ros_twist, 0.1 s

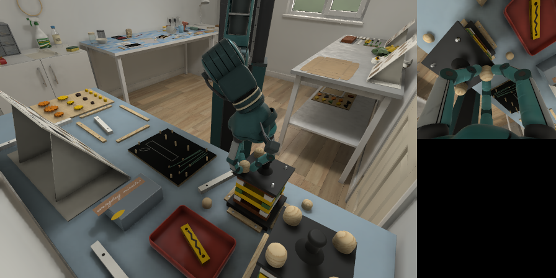R 503 84 154, 0 0 -100, -8 -100 0, 21, tips 0 -19 152, 16 9 152, -16 9 152. Base. Camera 900 75 501, -80 -16 -58, -23 97 3

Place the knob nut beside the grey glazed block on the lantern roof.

twist: {linear: {x: 0.000, y: -0.001, z: -0.007}, angular: {x: 0.00, y: 0.00, z: -1.86}}
gripper: {position: 0.007}
thumb: {thumb_x: 0.000, thumb_y: 0.000, thumb_z: 0.000}
index: {index_x: 0.000, index_y: 0.000, index_z: 0.000}
middle: {middle_x: 0.000, middle_y: 0.000, middle_z: 0.000}
cmd_vel: {linear: {x: 0.000, y: 0.000}, angular: {z: 0.00}}
